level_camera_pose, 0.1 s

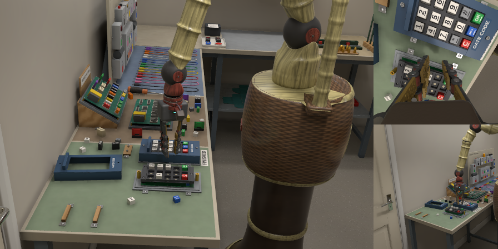R -21 713 1241, -1 100 -1, 93 1 36, 27. Base. Camera 797, 2 44 90, 100 -5 0
R495678560499600499593501536027 B500500500

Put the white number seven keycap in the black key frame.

R500678575499600501583500556027
